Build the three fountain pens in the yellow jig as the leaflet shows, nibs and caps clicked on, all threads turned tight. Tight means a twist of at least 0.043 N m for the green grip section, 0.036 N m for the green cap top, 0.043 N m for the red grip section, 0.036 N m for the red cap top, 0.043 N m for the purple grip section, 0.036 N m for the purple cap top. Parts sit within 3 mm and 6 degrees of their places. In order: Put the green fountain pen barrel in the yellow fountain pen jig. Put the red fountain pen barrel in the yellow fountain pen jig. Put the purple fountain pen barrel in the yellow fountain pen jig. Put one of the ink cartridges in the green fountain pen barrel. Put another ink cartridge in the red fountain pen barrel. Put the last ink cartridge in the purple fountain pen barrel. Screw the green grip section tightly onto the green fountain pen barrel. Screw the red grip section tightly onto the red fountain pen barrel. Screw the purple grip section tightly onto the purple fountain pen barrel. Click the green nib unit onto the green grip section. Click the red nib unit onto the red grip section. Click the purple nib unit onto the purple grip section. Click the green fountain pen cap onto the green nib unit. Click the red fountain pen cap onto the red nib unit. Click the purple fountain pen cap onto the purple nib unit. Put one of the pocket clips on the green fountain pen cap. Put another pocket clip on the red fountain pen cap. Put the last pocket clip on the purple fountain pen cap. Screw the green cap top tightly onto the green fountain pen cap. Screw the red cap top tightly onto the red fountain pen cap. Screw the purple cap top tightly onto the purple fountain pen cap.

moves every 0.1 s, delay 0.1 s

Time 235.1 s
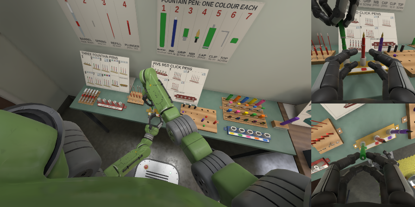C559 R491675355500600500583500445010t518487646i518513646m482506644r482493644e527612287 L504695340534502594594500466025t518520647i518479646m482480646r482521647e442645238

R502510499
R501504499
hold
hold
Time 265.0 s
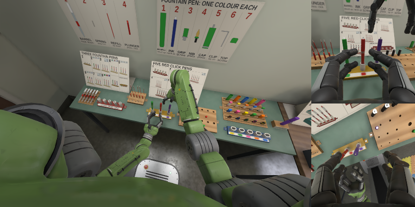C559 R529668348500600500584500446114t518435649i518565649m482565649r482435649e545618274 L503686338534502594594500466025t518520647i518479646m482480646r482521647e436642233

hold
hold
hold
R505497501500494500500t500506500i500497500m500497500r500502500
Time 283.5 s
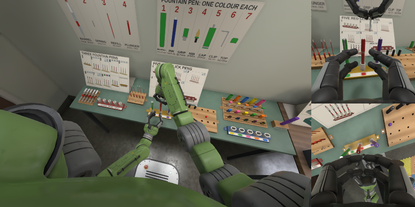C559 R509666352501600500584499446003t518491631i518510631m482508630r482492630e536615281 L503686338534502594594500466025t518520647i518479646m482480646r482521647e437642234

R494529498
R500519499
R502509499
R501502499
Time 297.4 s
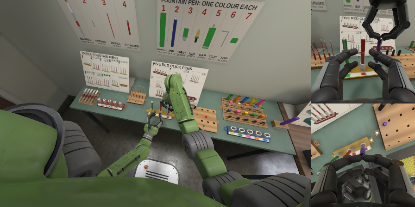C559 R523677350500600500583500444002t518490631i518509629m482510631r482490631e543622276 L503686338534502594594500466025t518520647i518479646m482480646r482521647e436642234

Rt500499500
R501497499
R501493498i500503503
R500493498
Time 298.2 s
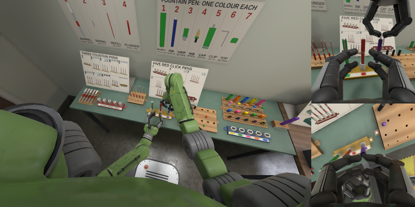C559 R523675349500600500583500444005t518490631i518511632m482510631r482490631e543621275 L503686338534502594594500466025t518520647i518479646m482480646r482521647e436642233

Ri500499499
hold
Ri500499499
hold
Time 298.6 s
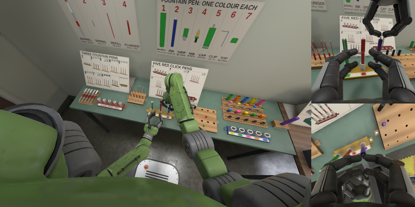C559 R523675349500600500583500444004t518490631i518511631m482510631r482490631e543621275 L503686338534502594594500466025t518520647i518479646m482480646r482521647e436642233

R501500499
hold
hold
R501499499
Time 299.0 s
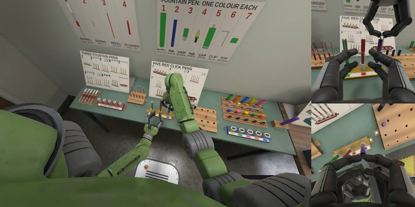C559 R523675349500600500583500444004t518490631i518510630m482510631r482490631e543621275 L503686338534502594594500466025t518520647i518479646m482480646r482521647e436642233

hold
R504499497
R511498495i500499500
R521499497
R530501502
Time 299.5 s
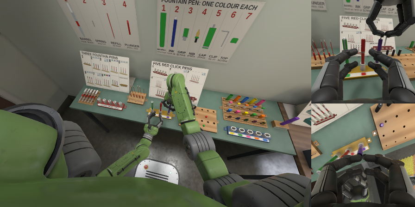C559 R528675349500600500583500444003t518490631i518510630m482510631r482490631e545621274 L503686338534502594594500466025t518520647i518479646m482480646r482521647e436642233

R538505509
R543508515
R544510518
R542513518
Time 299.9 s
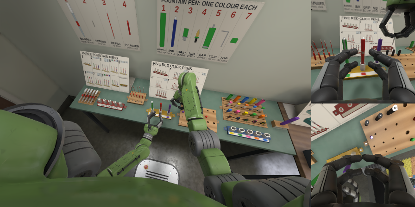C559 R545678355500600499583500444003t518490631i518509630m482510631r482490631e550621279 L503686338534502594594500466025t518520647i518479646m482480646r482521647e436642234

R538515518i500501500
R535517518
R530518516
R523519512
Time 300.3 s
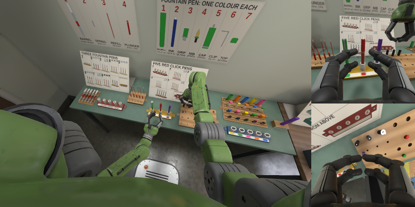C559 R560686363500600499583500444004t518490631i518510630m482510631r482490631e556619287 L503686338534502594594500466025t518520647i518479646m482480646r482521647e436642233

R514520508
R506522503
R500521500
R499519498
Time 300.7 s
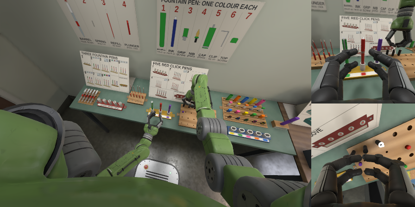C559 R564695365500600499583500444004t518490631i518510631m482510631r482490631e558619290 L503686338534502594594500466025t518520647i518479646m482480646r482521647e436642233

R499514499
R500507499
R500502499
hold
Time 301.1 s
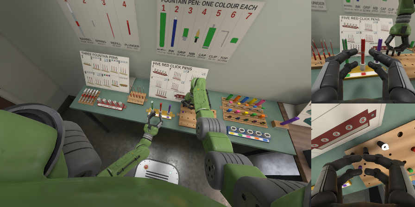C559 R564699365500600500583500444004t518490631i518510630m482510631r482490631e558620290 L503686338534502594594500466025t518520647i518479646m482480646r482521647e436642233

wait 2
R499500500
R500500501i500499501
R500500501
hold
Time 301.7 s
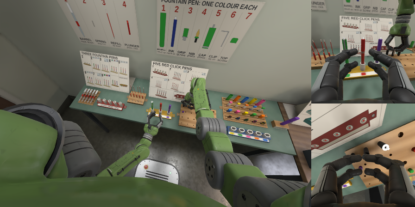C559 R564699366500600500583500444003t518490631i518510630m482510631r482490631e558620291 L503686338534502594594500466025t518520647i518479646m482480646r482521647e436642233

R501500500
R501500501
Ri500501500
R501500502
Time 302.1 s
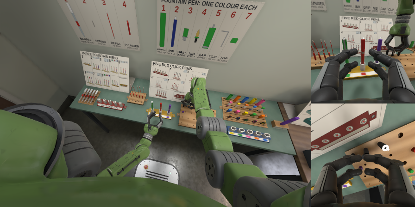C559 R564699366500600499583500444003t518490631i518509631m482510631r482490631e558619292 L503686338534502594594500466025t518520647i518479646m482480646r482521647e436642234

hold
R502500502
hold
Ri500500502
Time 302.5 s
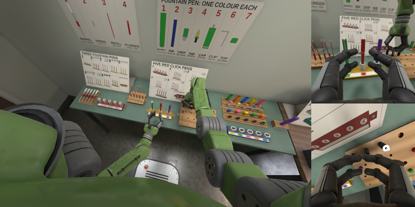C559 R564699366500600499583500444004t518490631i518510630m482510631r482490631e558619292 L503686338534502594594500466025t518520647i518479646m482480646r482521647e436642234

hold
hold
R503500501501492500500i500501502
R504500500501484500500
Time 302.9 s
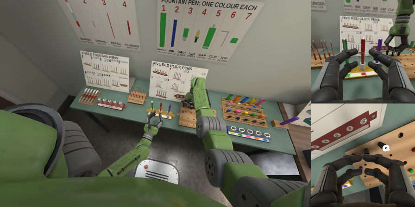C559 R564699367500600499583500445003t518490631i518510630m482510631r482490631e558619292 L503686338534502594594500466025t518520647i518479646m482480646r482521647e436642234

R504500499501481500500
R504500499500480500500
R504500499500480500500
R504500498500481500500i500502502
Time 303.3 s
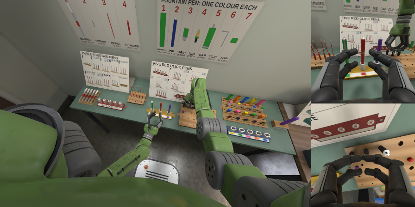C559 R565699366500600500595500470003t518490631i518509630m482510631r482490631e558619291 L503686338534502594594500466025t518520647i518479646m482480646r482521647e436642234

R504500497500481500500
R504500497500481500500i500503502
R504500497500481500500
R504500498500482500500
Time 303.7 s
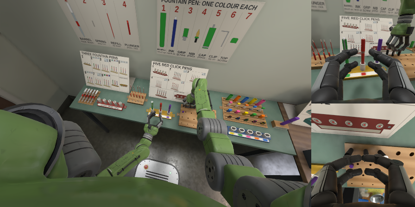C559 R566699365500600500600500494002t518490631i518509630m482510631r482490631e559619290 L503686338534502594594500466025t518520647i518479646m482480646r482521647e436642233

R502500498500489500500
Ri500504502
R500500499
hold
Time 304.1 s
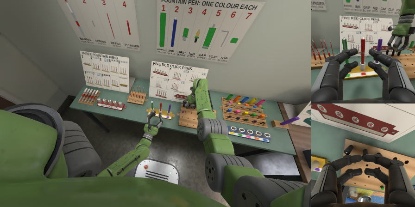C559 R567699365500600501599500510003t518490631i518509630m482510631r482490631e559619289 L503686338534502594594500466025t518520647i518479646m482480646r482521647e436642233

hold
Ri500503502
R500500499500503500500
R498500498500509500500
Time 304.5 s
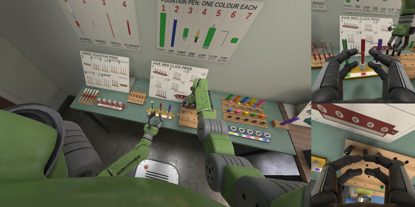C559 R567699365500600500600500510004t518490631i518510631m482510631r482490631e559619289 L503686338534502594594500466025t518520647i518479646m482480646r482521647e436642233

R496500499500514500500
R494500500500517500500
R495501502500517500500
R496501503500516500500
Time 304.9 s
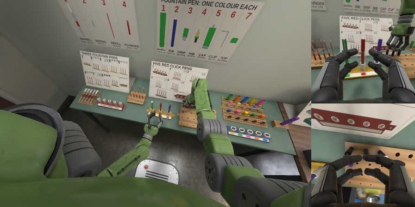C559 R565699365500600501599500489005t518490631i518512631m482510631r482490631e558620290 L503686338534502594594500466025t518520647i518479646m482480646r482521647e436642233

R498501502500511501500i500500501
R499501502500505501500 L500500500
Ri500499501
R501500501
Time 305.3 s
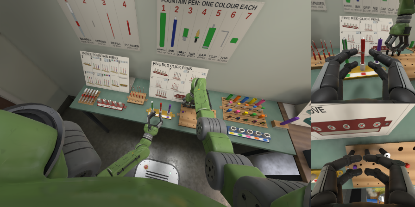C559 R564699366500600501597500476005t518490631i518511631m482510631r482490631e558619291 L503686338534502594594500466025t518520647i518479646m482480646r482521647e436642234

R501500501
hold
hold
R500500500
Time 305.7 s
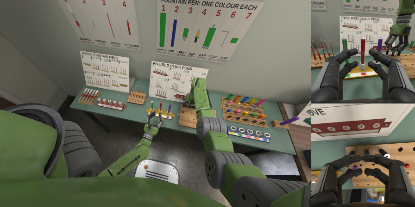C559 R565699366500600500597500476003t518490631i518510631m482510631r482490631e558619291 L503686338534502594594500466025t518520647i518479646m482480646r482521647e436642234

hold
hold
R501500499500493500500
R502500498500485500500
R503500498500482500500
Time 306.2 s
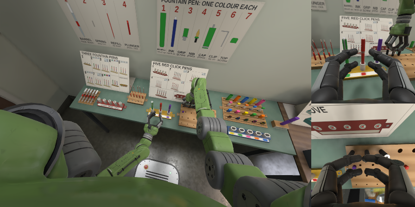C559 R565699366500600500598500483003t518490631i518510631m482510631r482490631e558619291 L503686338534502594594500466025t518520647i518479646m482480646r482521647e436642234

R504500498500482500500
R504500498500483500500
R503499498500483500500
R504499497500482500500
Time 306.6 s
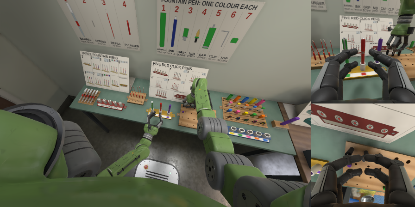C559 R566700365500600500600500509004t518490631i518510632m482510631r482490631e559619290 L503686338534502594594500466025t518520647i518479646m482480646r482521647e436642233

R504499498500483500500t500500499
R502499498500490500500
R501499499i500499499
hold
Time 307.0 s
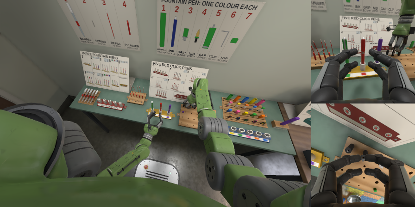C559 R567699365500600500596500528006t518489631i518511632m482510631r482490631e559619290 L503686338534502594594500466025t518520647i518479646m482480646r482521647e436642233

Rt500502499
Ri500499499
hold
Rt500503499i500499498
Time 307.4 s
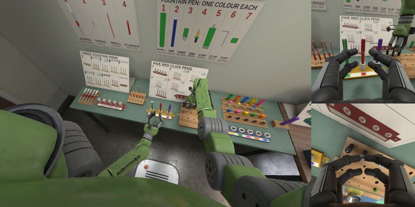C559 R567699365500600500596500528006t518489631i518511631m482510631r482490631e559619290 L503686338534502594594500466025t518520647i518479646m482480646r482521647e436642233

R500498498
R500497497
R500495497t500503498i500498498
R499493496
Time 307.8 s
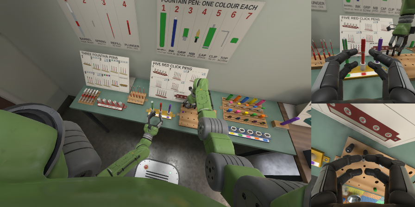C559 R567699365500600500596500528006t518490631i518512631m482510631r482490631e559619289 L503686338534502594594500466025t518520647i518479646m482480646r482521647e436642233

R499487497i500497498
R498480499i500496498
R490471497500502500500
R480465495500505500500t501502499
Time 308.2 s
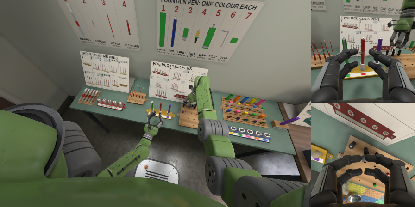C559 R565690364500600501596500527005t518490630i518512631m482510631r482490631e558618287 L503686338534502594594500466025t518520647i518479646m482480646r482521647e436642233

R468466493499507500500i500495498
R459470491499509500500
R455473490499511500500
R453476489499511500500
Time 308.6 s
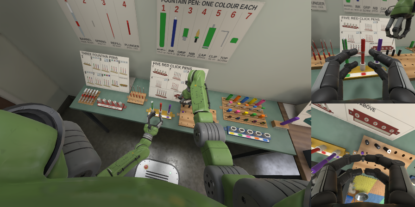C559 R552679361500600501599500516005t519490631i518511631m482510631r482490631e554617284 L503686338534502594594500466025t518520647i518479646m482480646r482521647e436642233

R452477489499511501500t499502499
R452477490499511501500
R453478490499511500500i500495498
R453478490500512500500
